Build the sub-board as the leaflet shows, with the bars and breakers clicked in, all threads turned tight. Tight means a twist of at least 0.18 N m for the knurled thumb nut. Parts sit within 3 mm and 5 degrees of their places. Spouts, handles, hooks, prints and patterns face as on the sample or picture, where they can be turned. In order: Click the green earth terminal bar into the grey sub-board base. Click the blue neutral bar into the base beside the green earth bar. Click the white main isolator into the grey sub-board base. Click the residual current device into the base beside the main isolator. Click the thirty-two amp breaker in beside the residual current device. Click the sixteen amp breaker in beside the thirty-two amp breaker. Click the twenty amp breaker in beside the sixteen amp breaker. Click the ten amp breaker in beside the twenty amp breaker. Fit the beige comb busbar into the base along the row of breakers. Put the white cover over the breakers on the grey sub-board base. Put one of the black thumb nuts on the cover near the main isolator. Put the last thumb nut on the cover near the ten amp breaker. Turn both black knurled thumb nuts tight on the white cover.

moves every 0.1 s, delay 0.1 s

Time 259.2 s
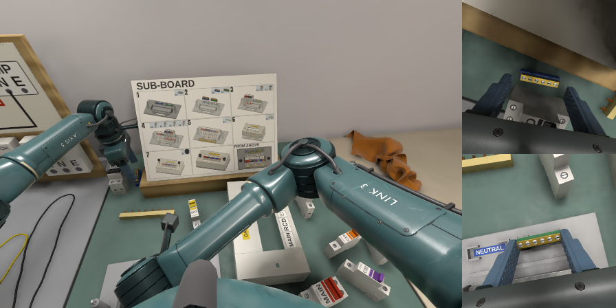C543 R469626295494587549598497518056e533565311 L420627362510599503531500405071e404568286 E493543

R498505498493500501500 L500509500500500500460
R499506500490499502500 L500503500500500500460
R500510500491500501500 L500500500500500500490
R500513500494500500500 L500500500500500500490
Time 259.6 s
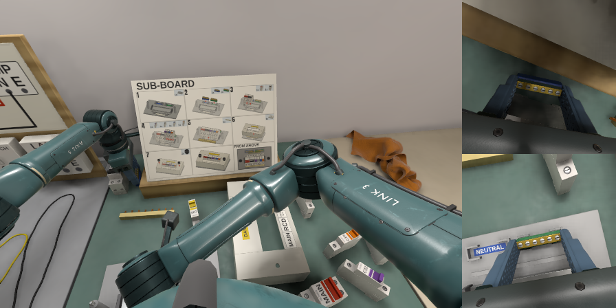C543 R469628295493591540598500518056e535566311 L420631362510599503531500405056e405568287 E493543

R500516500496500500500 L500500500500500500490
R500518499
R500519499
hold
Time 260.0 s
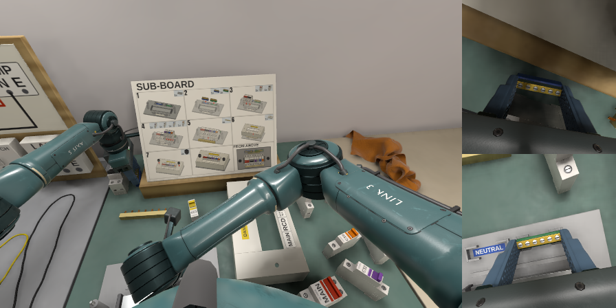C543 R468628295493591540598500518056e536566312 L420631362510599503531500405056e405569287 E493543

hold
hold
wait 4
L498501502
L498502503
